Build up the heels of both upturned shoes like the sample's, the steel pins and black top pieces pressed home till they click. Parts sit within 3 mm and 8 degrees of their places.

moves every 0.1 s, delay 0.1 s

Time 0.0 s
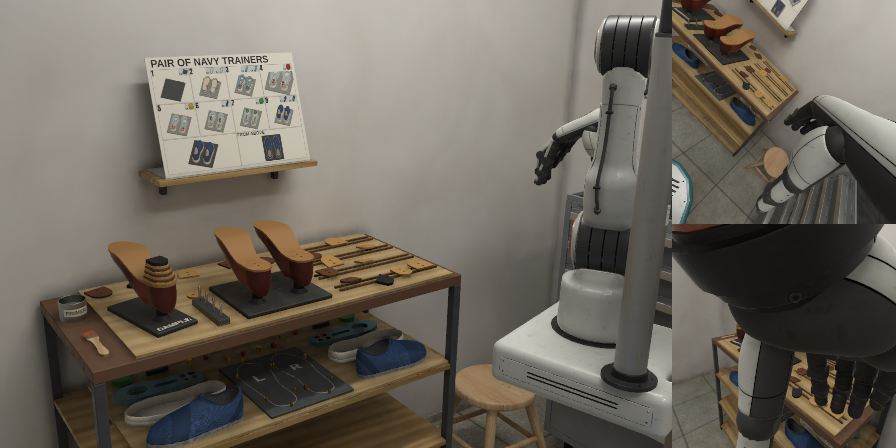C517 R638608670499600500426500567136t521485675i530648677m506649678r482650673l460647646e621522562

hold
B503501500
B512502500
B523504500
B535505500
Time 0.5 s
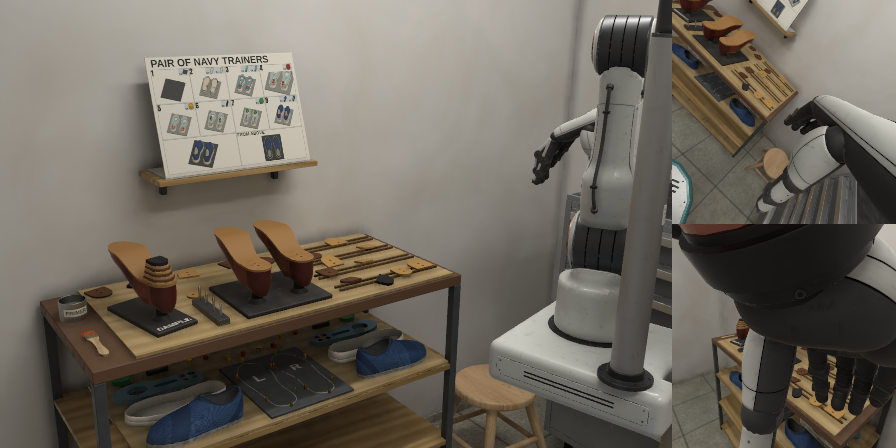C517 R636608671499600500426499567136t521484675i530648677m506649678r482650673l460647646e619522563

R497500501 B544507500
B552509500
B558510500
B561510500
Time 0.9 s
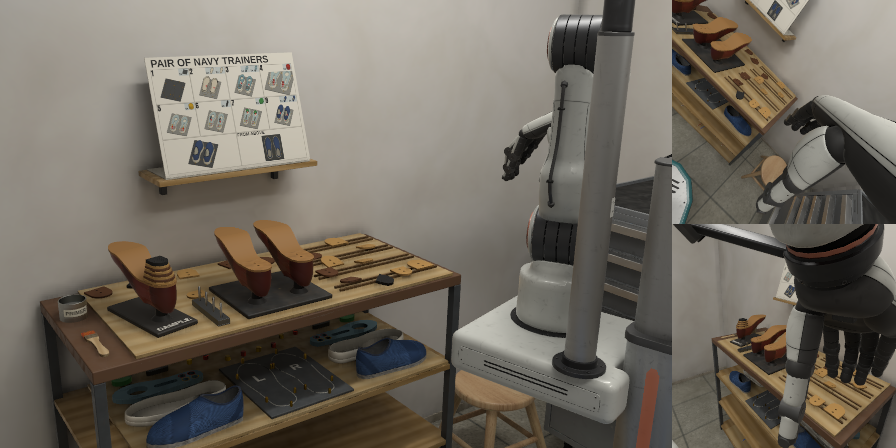C517 R618608683499600500426499567136t521484675i530648677m506649678r482650673l460647646e603522573

B563510500
B563510500
B560510500
B555509500
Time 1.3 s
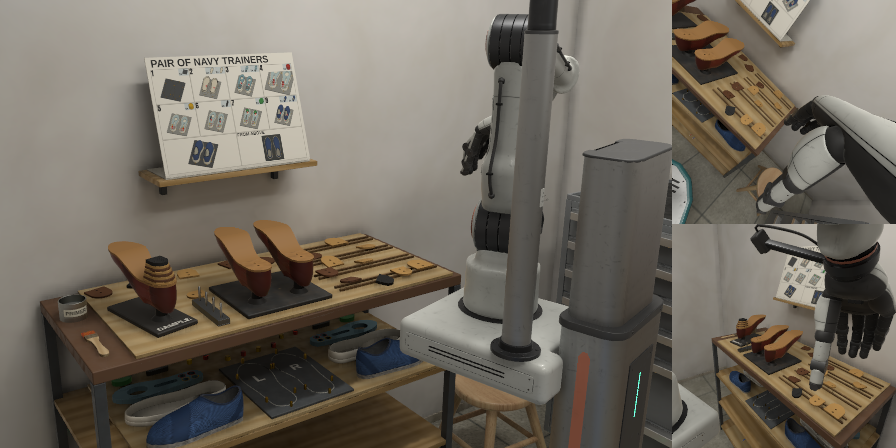C517 R591608700500600500426500567136t521484675i530648677m506649678r482650673l460647646e574522592

B548508500
B540506500
B530505500
B518503500
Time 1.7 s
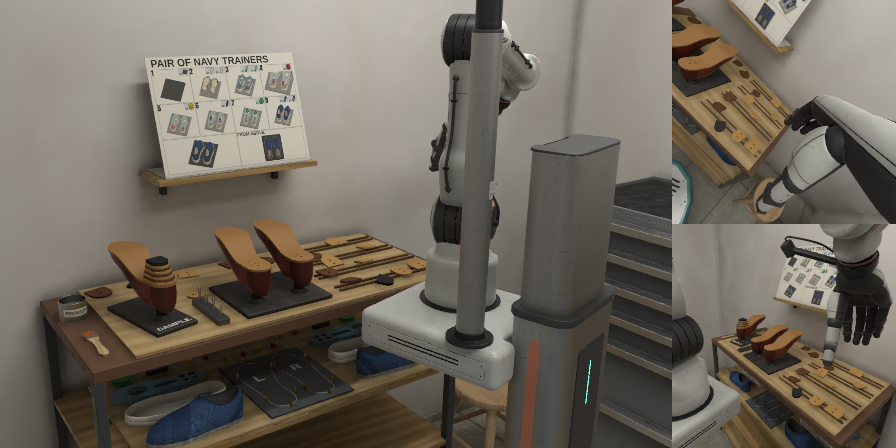C517 R576608710500600500426500567136t521484675i530648677m506649678r482650673l460647646e559522602

hold
hold
hold
hold
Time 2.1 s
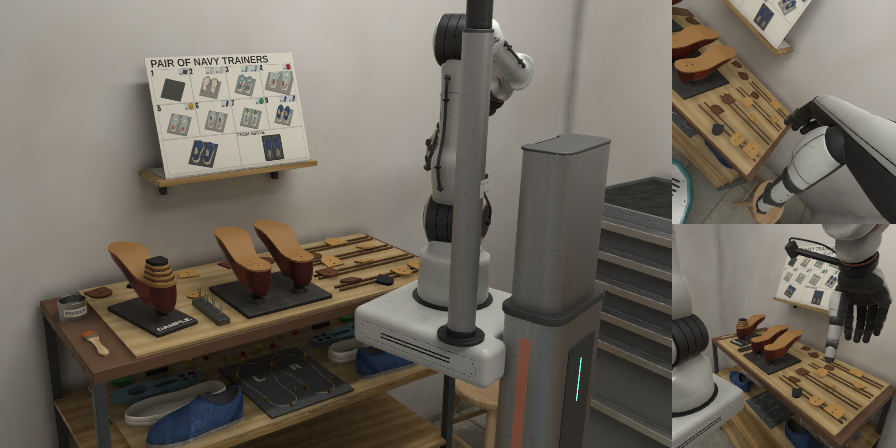C517 R575608710500600500426500567136t521484675i530648677m506649678r482650673l460647646e558522603

hold
hold
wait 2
Ri499500500m500491500r500498500
Ri496500500m500463493r500472500l501489505
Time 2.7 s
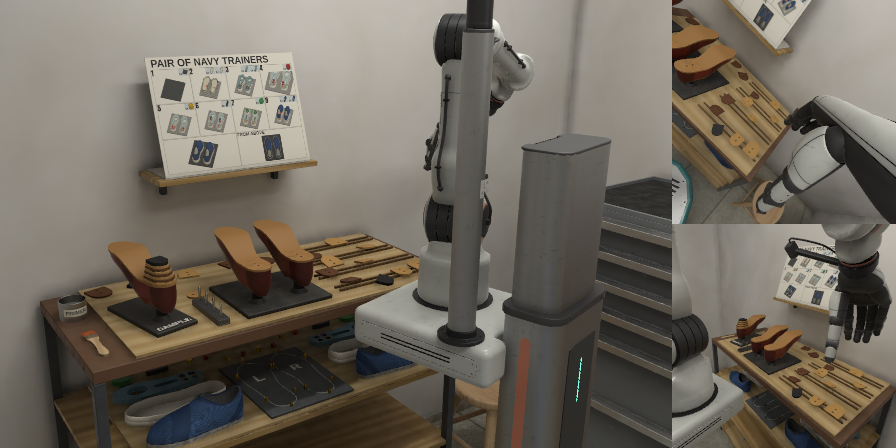C517 R575608711499600500426500567136t521484675i530648677m506647678r482649673l460647646e557522603

Ri493500499m501428466r501427480l505450508
Ri493500499m503426436r503412438l510414480
Rm503454443r503441426l509422439
Rr502480444l506459436
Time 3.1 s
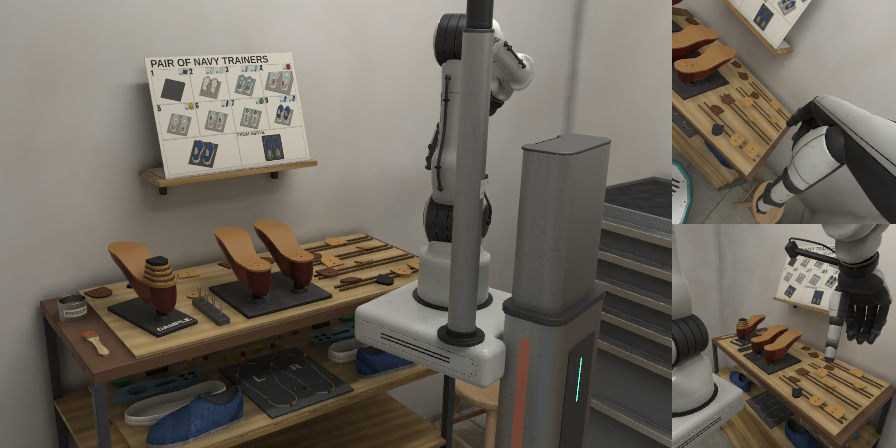C517 R575608711499600500426500567101t521484675i522648676m508565620r485557617l469560627e557522603

Rm501497490l501495459
Rm500499492r501500493l500502491
Rl501500497
Rm500500496l501500498
